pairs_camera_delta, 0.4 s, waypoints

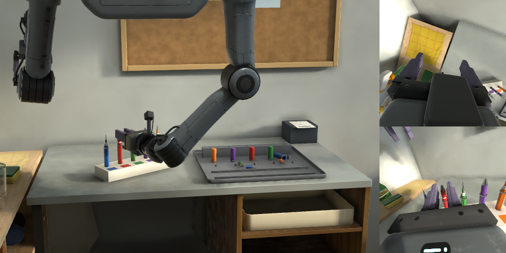R -223 24 1803, -63 -21 75, 78 -14 61, 23. L -546 -178 1877, -23 79 57, 95 5 32, 94. Base. Camera 579, 0 -97 -23

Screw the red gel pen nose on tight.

R: position x=+10 y=-14 z=-20 rotation rx=-4.1 ry=-4.1 rz=-4.6 | L: position x=+0 y=+0 z=+0 rotation rx=+0.0 ry=+0.0 rz=+0.1 | base forward=+0 left=+0 turn_left=+0.0
